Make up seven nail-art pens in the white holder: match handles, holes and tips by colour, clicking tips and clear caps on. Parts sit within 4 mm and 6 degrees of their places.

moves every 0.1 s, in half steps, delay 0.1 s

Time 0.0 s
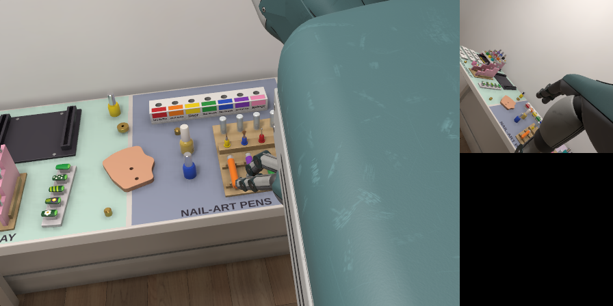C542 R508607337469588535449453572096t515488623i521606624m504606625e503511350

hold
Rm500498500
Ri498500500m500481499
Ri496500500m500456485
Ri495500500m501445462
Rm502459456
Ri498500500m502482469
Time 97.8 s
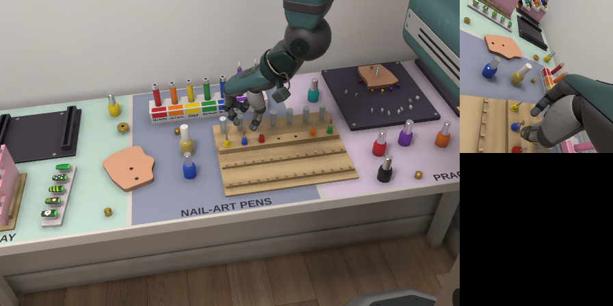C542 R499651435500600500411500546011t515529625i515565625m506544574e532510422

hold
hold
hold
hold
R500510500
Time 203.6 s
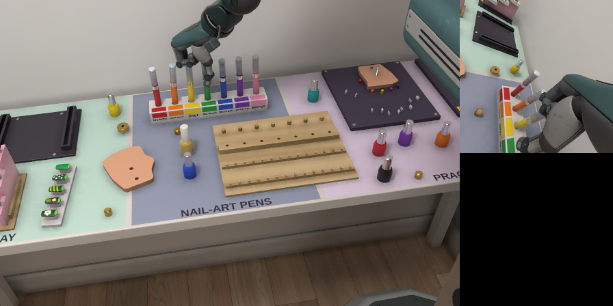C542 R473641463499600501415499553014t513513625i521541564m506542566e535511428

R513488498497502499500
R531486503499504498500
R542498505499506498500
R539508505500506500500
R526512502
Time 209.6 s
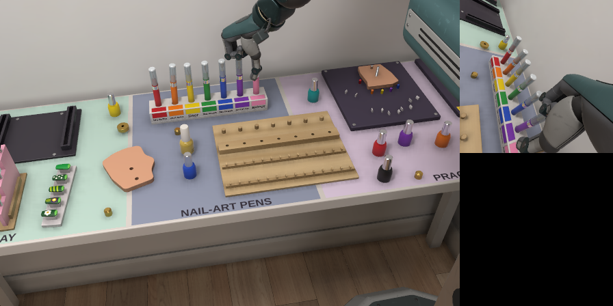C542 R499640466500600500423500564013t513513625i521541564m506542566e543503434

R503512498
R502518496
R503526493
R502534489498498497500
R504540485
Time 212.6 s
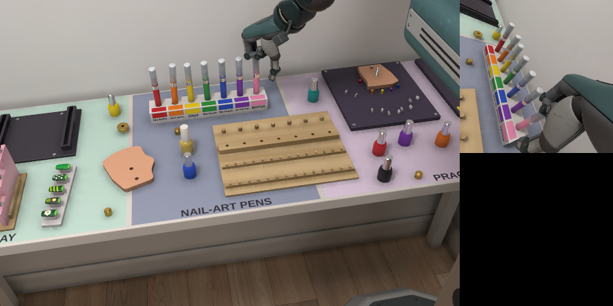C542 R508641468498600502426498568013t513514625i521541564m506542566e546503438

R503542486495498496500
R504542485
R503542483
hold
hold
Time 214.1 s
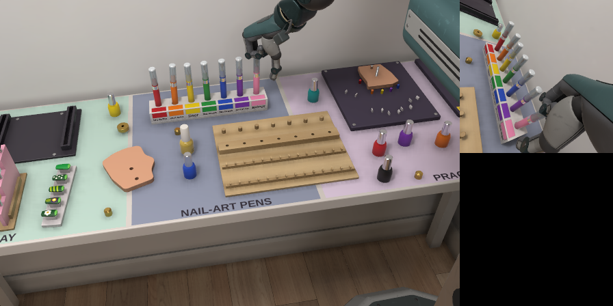C542 R509641468500600501426499568013t513514625i521541564m506542566e546503438

R503436479
R509420453500494500500
R514420428499490498500
R516442419499488498500
R513468426500488500500
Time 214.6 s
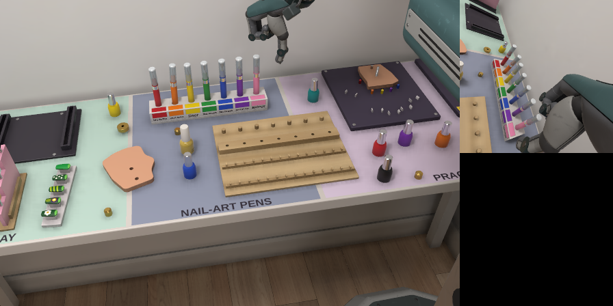C542 R511623457500600500423500564013t513513625i521541564m506542566e551487430

R508488454500492500500
hold
hold
hold
hold
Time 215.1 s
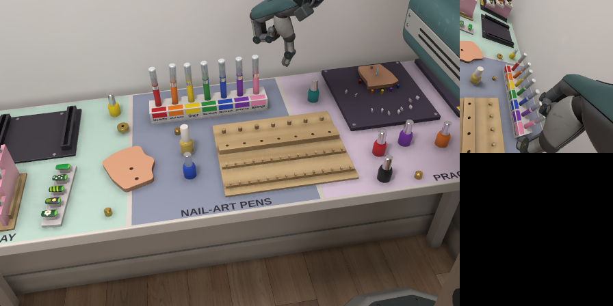C542 R513621449500600500420500560013t513513625i521541564m506542566e551482424

hold
hold
hold
hold
hold
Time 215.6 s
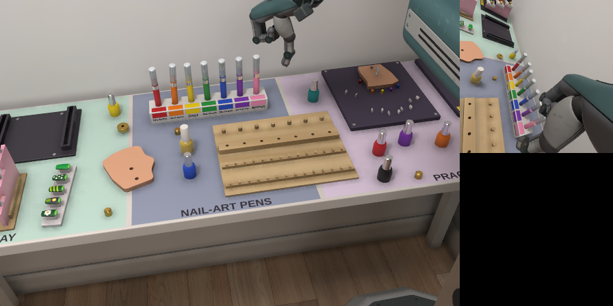C542 R513621449500600500420500560013t513514625i521541564m506542566e551482424

hold
hold
hold
Rt503494500i500496512m500502508
Rt503483500i500505542
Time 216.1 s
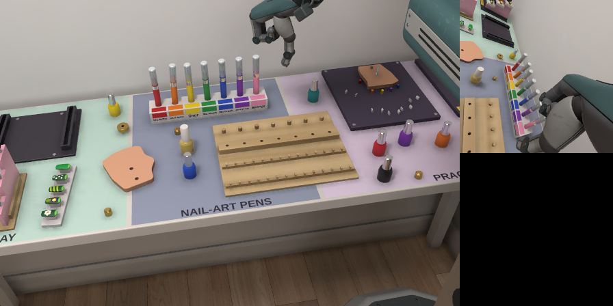C542 R513621449500600500420500560013t513513625i521541564m506542566e551482424

Rt502477499i498532559m500501506
Rt502483499i496567545m500501502
Rt499489498i496556519
Ri496534499
Ri498511497
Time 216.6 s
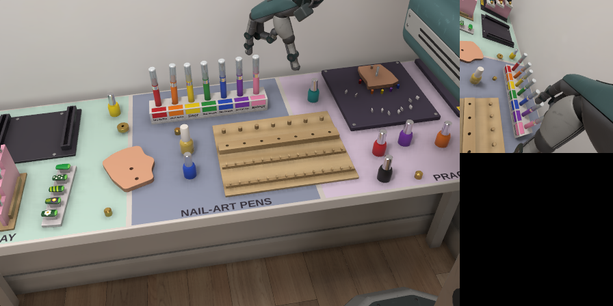C542 R513621449500600500420500560067t516489623i517598626m506544574e551482424

Ri499505498
hold
hold
R486494505498502501500t500505501i499494500
R469490511497504502500t500512501i499489500
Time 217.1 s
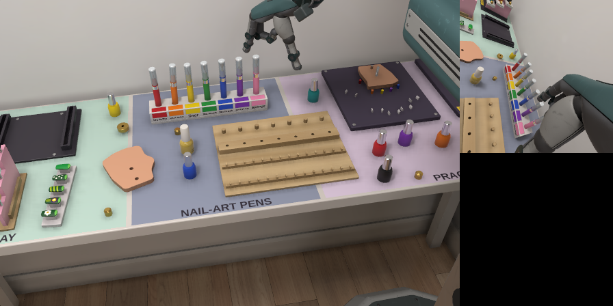C542 R512621449500600500420500561070t515488623i516601625m506544574e551482424

R447492521495504503500t500515501i500489500
R428500529494506506500t500513500i500489500
R419506533494506506500t500512500i500488500
R416508533494506506500t500513500i500488500
R418510532494506506500t500513500i500489500
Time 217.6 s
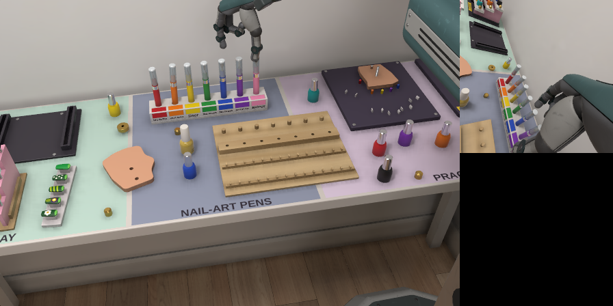C542 R495620455496600495423500564041t515508624i515582626m506544574e548485424

R419512530494506506500t500511500i500488500
R419514533496506505500t500509500i500488500
R419516533496506505500t500509500i500494500
R419520530494506506500t500499500
R425522529494506506500t501511497i502486496m500500499
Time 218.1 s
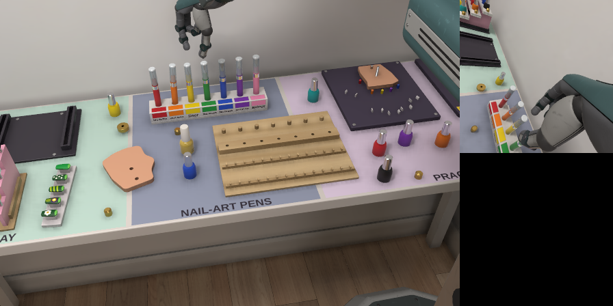C542 R473624464491599490427500568018t515523624i515568626m506544574e541496426

R447524521496506505500t500504500i500498500m500499500
R468524514498506504500
R486514507t500502500i500499500
R497504502t502518495i503482494m500500497
Rt500500501i500502500m500501500
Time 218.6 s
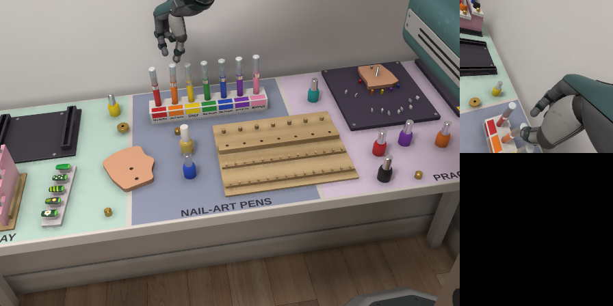C542 R462629468488599488430500571008t515529624i516562625m506543574e536507428

R502500499
R500500500500500500500t499491502i498512503m500500502
R500504500
R500506500
Rt500499500
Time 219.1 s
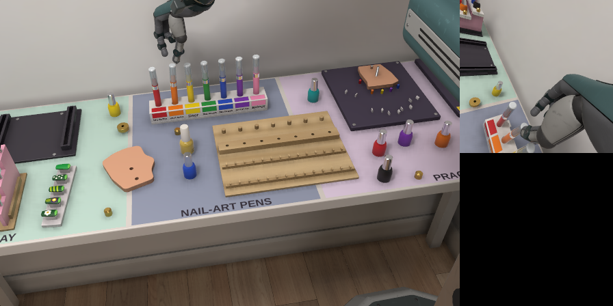C542 R462630468488599488430500571011t515529624i516565625m506544575e536508428

R500502500
hold
hold
R502506499
R503516498
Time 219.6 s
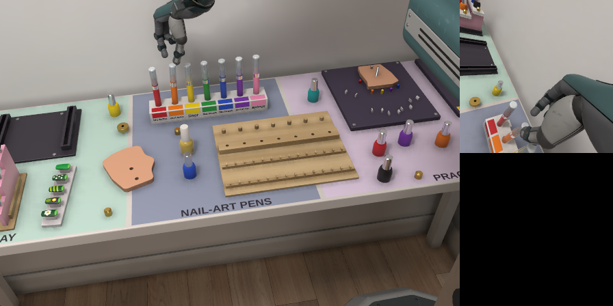C542 R462630468488598488430500571012t515528624i516565625m506543575e536508428

R502526496
R501532497
R502528499
R500520500
R502512499
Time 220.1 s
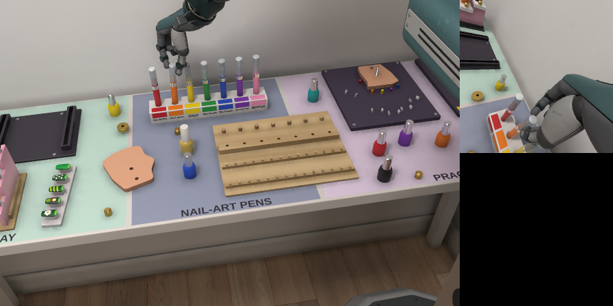C542 R462637467488598488430500571012t515528624i516565625m506543575e534513428

hold
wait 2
Rt500505500i500496500
hold
Rt500505500i500496500
Rt500504500i500496500
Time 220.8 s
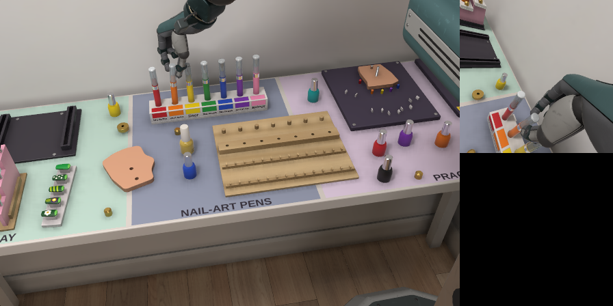C542 R462638467488598488430500571007t515531624i516563625m506543575e534514429

Rt500504500i500496500
Rt499504500i500495500
Rt500502499i500498499
Rt501506498i501494498m500500498
Rt501509497i501492497m500500497
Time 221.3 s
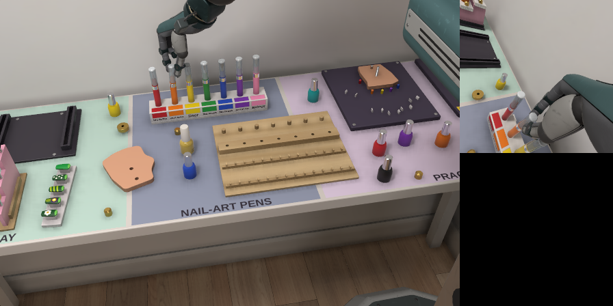C542 R462638467488598488430500571003t515534625i516559626m506543575e534514429

Rm500500497
Rt501509497i502491497m500500497
Rm500500497
R500498500t501509497m500500497
R497498499i501490497m500500497
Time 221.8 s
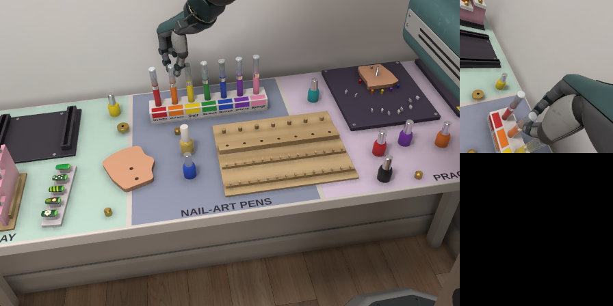C542 R462638467488598488430500571001t515535624i516559625m506544570e534514429

R495498496500498500500m500500497
R494498494m500500497
R497498495
R498498497t501510497m500500497
R499502498
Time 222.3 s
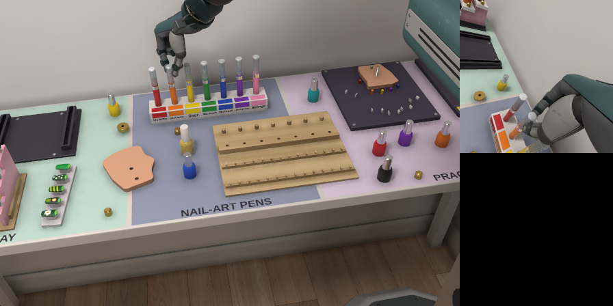C542 R461638466488598488429500571001t515535624i516558625m506544566e534514428

R499504498
R499504498m500501498
hold
hold
R503502501
